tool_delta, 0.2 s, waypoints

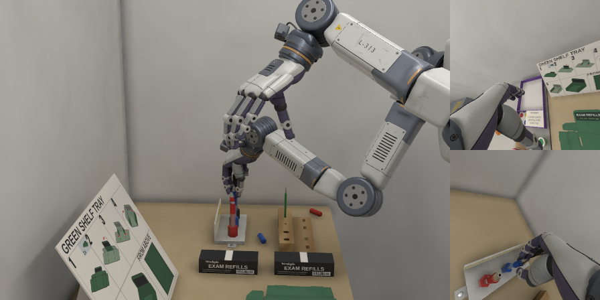R 26 593 1673, 1 100 0, -55 0 84, 20, tips 15 29 125, 23 65 126, 7 65 126, -10 40 66, -22 39 60. L 60 266 1033, 0 100 0, 92 0 40, 96, tips 15 12 123, 21 -106 124, 4 -106 125, -13 -107 122, -28 -104 102. Base. Camera 718, 0 27 96, 100 0 0

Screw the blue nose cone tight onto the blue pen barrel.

R500501499499501434501t500500500m500500500r500500500l500500500 L500500501 B500500500
